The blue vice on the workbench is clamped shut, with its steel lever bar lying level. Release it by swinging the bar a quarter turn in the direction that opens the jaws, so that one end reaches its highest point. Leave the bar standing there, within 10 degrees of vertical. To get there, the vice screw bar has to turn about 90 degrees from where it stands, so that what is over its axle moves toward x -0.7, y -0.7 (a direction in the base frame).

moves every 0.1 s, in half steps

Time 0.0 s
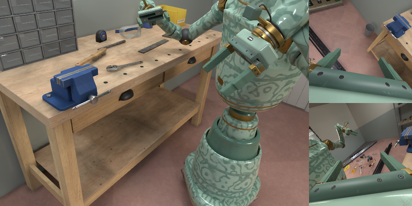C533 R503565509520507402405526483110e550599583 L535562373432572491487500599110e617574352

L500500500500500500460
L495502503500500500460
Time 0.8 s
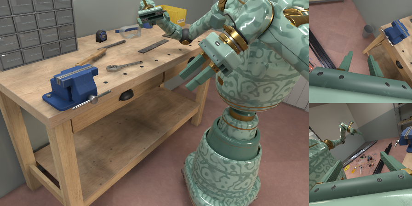C533 R503565509520507402405526483110e550599583 L517569381432573492478490597044e610560348

L426530528512488504500e476316491
L438524523512490504500e463324514
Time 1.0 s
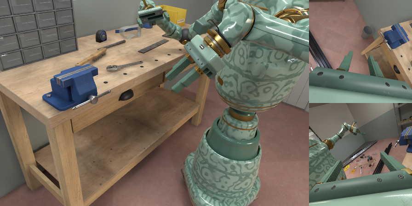C533 R503565509520507402405526483110e550599583 L510572384432572491474486596044e608540346

L431528529515490504500e429354531
L416532538517488504500e399394540
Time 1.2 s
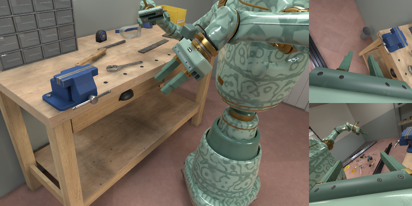C533 R503565509520507402405526483110e550599583 L502574387431572492470481594044e601524349

L408538542517486504500e385432544
R500500500 L404540543519484505500e383468544
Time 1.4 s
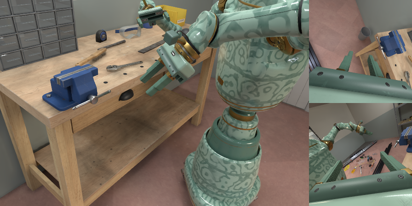C533 R503565509520507402405526483110e550599583 L492579391431572493465475590044e589516354

L405540542522484505500
L408540539522484505500
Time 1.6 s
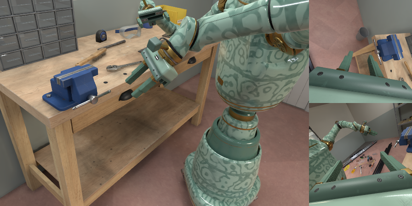C533 R503565509520507402405526483110e550599583 L482583395431572495460468586044e577514359

L407542536523482506500
L407544536525480504500
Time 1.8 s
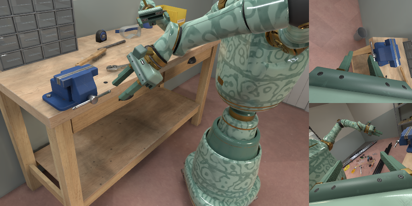C533 R503565509520507402405526483110e550599583 L472588399430571496455460580044e567515364

L409546534526478506500
L412546530528476507500
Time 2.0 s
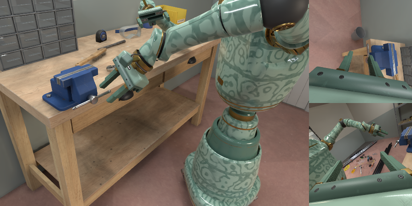C533 R503565509520507402405526483110e550599583 L463593402429571497449453572044e558518369

L422544524528476507500e440556534
L433540516526478506500
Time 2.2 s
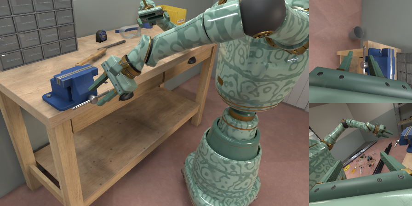C533 R503565509520507402405526483110e550599583 L455597404428570498444445562044e551524373

L448534510523480503500
L464524507519484505500
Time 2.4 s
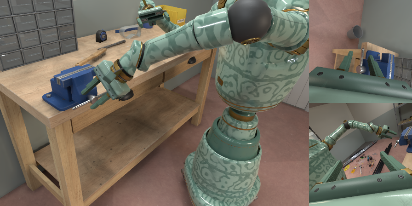C533 R503565509520507402405526483110e550599583 L450601405428569498441440554044e547528376

L476518504515488504500
L486512502509492502500
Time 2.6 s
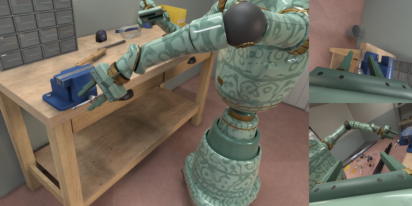C533 R503565509520507402405526483110e550599583 L448603405427569499440437549044e546531377

L493506499504496501500
hold
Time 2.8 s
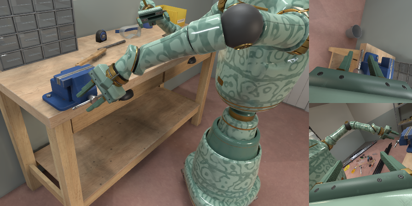C533 R503565509520507402405526483110e550599583 L447603405427568499439436547044e545532378

hold
L502498501
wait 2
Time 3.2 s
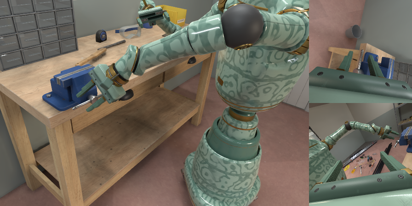C533 R503565509520507402405526483110e550599583 L447603405427568499439436547044e545532378

hold
L503498500
hold
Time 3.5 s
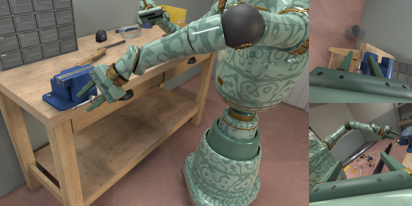C533 R503565509520507402405526483110e550599583 L447603405427568499439436547044e545532378

hold
hold
Re502484520 L500498500
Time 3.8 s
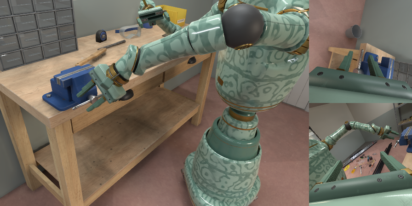C533 R503565509520507402405526483110e550599583 L447603405427568499439436547044e545532378

Re505464545
Re504450559 L502498501
